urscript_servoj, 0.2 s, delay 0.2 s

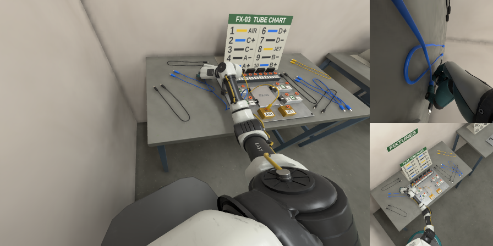R joints 42 38 74 63 -56 -97, 683 -483 3, 70 -35 -62, 44 90 0, 2, tips 18 35 105, 19 59 107, 7 44 72, -10 40 64, -22 39 58. Torso joints 207. Base. Head -27 48. Camera 142 -40 486, 46 -30 -84, -44 -89 7
servoj([0.7387, 0.6683, 1.2986, 1.0944, -0.9795, -1.6852])
rq_move(251)
set_thumb([0.018, 0.035, 0.105])
set_index([0.019, 0.059, 0.107])
set_middle([0.007, 0.044, 0.072])
set_ring([-0.010, 0.040, 0.064])
set_little([-0.022, 0.039, 0.058])
set_torso([0.207])
set_base([0.000, 0.000, 0.0000])
set_head([-0.4686, 0.8382])

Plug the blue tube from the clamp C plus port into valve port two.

servoj([0.7576, 0.6863, 1.3421, 1.0803, -1.0188, -1.6349])
rq_move(255)
set_thumb([0.018, 0.040, 0.104])
set_index([0.020, 0.051, 0.104])
set_middle([0.007, 0.044, 0.068])
set_ring([-0.010, 0.040, 0.061])
set_little([-0.020, 0.040, 0.054])
set_base([0.000, 0.000, -0.0003])
